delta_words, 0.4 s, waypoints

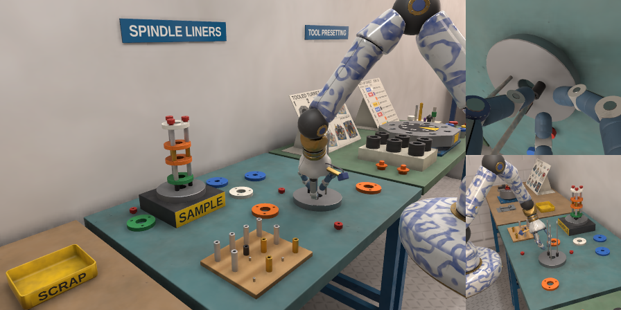R 230 403 948, 16 88 45, -96 24 -13, 22, tips 0 -19 147, 17 10 146, -17 10 147. Base. Camera 1289, -1 29 96, 100 4 0

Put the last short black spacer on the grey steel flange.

R left 89 up 21 near 105 tipnear 10 cw 7 tipleft 6 close 1t500499500i499500500m500500500 B500500500
